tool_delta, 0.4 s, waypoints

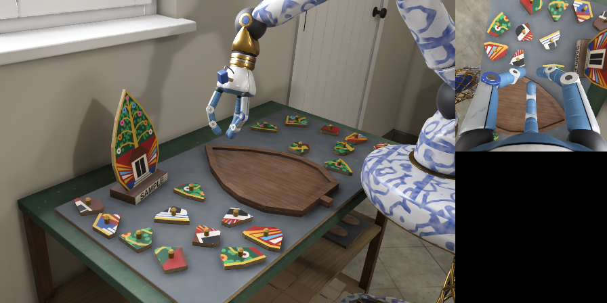R 23 430 952, -17 92 -36, -58 21 79, 22, tips 0 -19 147, 17 9 146, -16 9 146. Base. Camera 653, 3 45 89, 100 -6 0

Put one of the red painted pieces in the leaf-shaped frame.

R486444532491484500501t500499499i500500500m500501500 B500500500
